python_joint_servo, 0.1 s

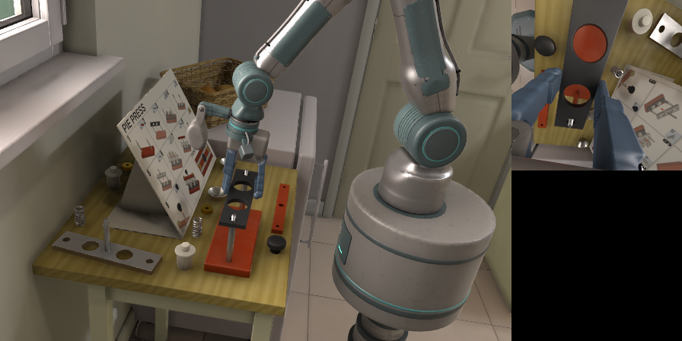R joints -14 18 127 -3 29 107, 454 101 136, 10 0 -100, 100 1 10, 55. Torso joints 170. Base. Camera 348 1070 710, 5 -88 -47, -99 -11 11
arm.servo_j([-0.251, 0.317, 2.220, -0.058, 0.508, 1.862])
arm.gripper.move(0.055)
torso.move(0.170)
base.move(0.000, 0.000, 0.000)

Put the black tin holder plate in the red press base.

arm.servo_j([-0.251, 0.327, 2.222, -0.058, 0.497, 1.862])
arm.gripper.move(0.046)
